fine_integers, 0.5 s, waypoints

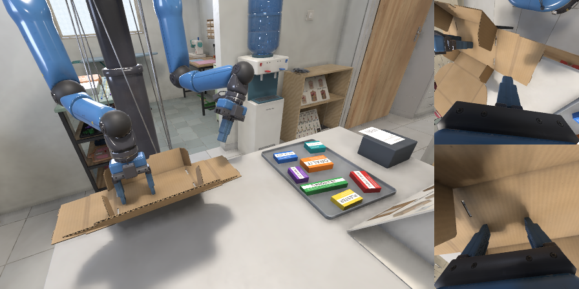R 454 -49 797, 18 0 -98, -2 100 0, 75. L 431 249 900, 25 -49 -84, -2 86 -51, 0. Base. Camera 990 6 1234, -80 32 -51, 40 91 -5
45448,-4939,79692,-324,29632,26,7471,43050,24949,90045,-1222,28024,-7566,0,0,0,0

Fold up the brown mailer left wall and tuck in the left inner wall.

45448,-4936,78665,-333,29629,17,7477,38190,31352,82333,-2213,26021,-11431,19,1,-5,2
